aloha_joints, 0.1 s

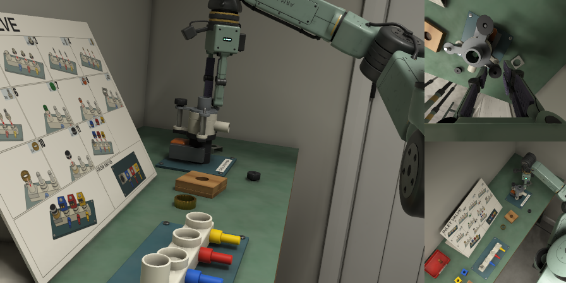R joints 88 110 -74 79 -73 109 -29, 609 -384 141, 0 0 -100, 45 -89 0, 32. Torso joints 561. Base. Camera 409 593 261, 19 -96 -21, -97 -22 10
[1.529, 1.915, -1.283, 1.380, -1.271, 1.902, -0.511, 0.27, 0.561, 0.000, 0.000, 0.000]

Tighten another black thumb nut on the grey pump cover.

[1.525, 1.902, -1.271, 1.381, -1.283, 1.912, -0.995, 0.27, 0.562, 0.000, 0.000, 0.000]
